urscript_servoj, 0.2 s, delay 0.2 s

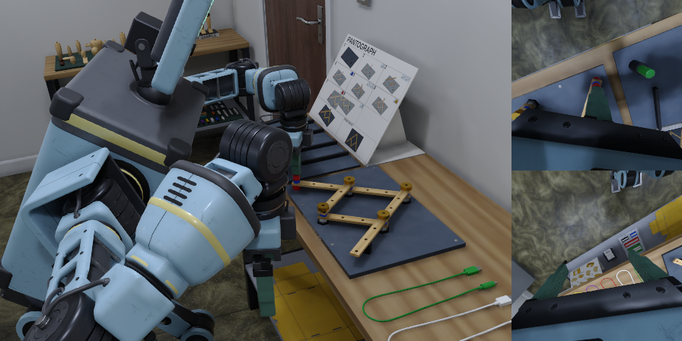R joints 143 81 -79 125 -67 114 -130, 347 -384 231, 0 0 -100, 0 100 0, 110. L joints 106 58 -72 129 86 -99 54, 406 245 63, 0 0 -100, 26 97 1, 0. Torso joints 344. Base. Camera 386 -996 744, -6 88 -48, 100 3 -8
servoj([2.5007, 1.4127, -1.3850, 2.1901, -1.1766, 1.9845, -2.2760]) # right
rq_move(0) # right
servoj([1.8558, 1.0087, -1.2642, 2.2444, 1.5085, -1.7244, 0.9491]) # left
rq_move(255) # left
set_torso([0.344])
set_base([0.000, 0.000, 0.0000])

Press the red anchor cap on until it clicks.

servoj([2.5020, 1.4111, -1.3840, 2.1896, -1.1752, 1.9858, -2.2744]) # right
servoj([1.9146, 1.0377, -1.2028, 2.2517, 1.6120, -1.7899, 1.0272]) # left
rq_move(220) # left
set_base([0.000, 0.000, 0.0003])
